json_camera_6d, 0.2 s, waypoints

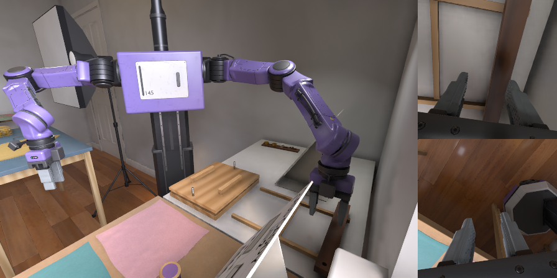R -505 140 660, 4 95 32, -15 -31 94, 40. L 323 207 556, 6 95 30, 74 16 -65, 58. Base. Camera 1239, -3 -95 -32
{"right": {"position": [-0.505, 0.140, 0.660], "rotation": [-0.988, 0.086, -0.131, -0.151, -0.310, 0.939], "gripper": 0.040}, "left": {"position": [0.323, 0.207, 0.556], "rotation": [0.665, -0.259, 0.700, 0.745, 0.159, -0.648], "gripper": 0.058}, "base": [0.000, 0.000, 0.000]}

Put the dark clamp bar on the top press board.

{"right": {"position": [-0.510, 0.141, 0.659], "rotation": [-0.989, 0.081, -0.127, -0.146, -0.310, 0.939], "gripper": 0.040}, "left": {"position": [0.345, 0.213, 0.547], "rotation": [0.647, -0.266, 0.715, 0.760, 0.148, -0.633], "gripper": 0.058}, "base": [0.000, 0.000, 0.000]}
